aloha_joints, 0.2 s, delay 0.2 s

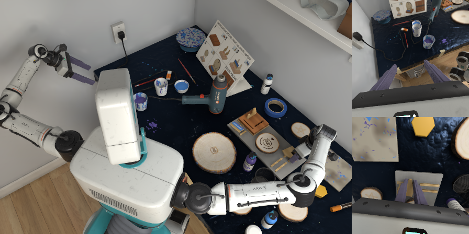R joints 108 66 -124 61 -68 75 115, 496 -554 34, 8 12 -99, -81 59 0, 20. L joints 91 91 -80 85 -58 76 126, 470 478 181, 45 -48 -75, -73 -68 0, 96. Torso joints 250. Base. Camera -273 -301 1197, 54 23 -81, 39 -92 0
[1.590, 1.591, -1.393, 1.490, -1.019, 1.323, 2.206, 0.75, 1.877, 1.158, -2.159, 1.062, -1.178, 1.307, 2.014, 0.15, 0.250, 0.000, 0.000, 0.000]

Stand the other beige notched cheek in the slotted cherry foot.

[1.590, 1.592, -1.393, 1.490, -1.018, 1.323, 2.205, 0.75, 1.903, 1.160, -2.154, 1.070, -1.189, 1.332, 2.025, 0.00, 0.250, 0.000, 0.000, 0.000]
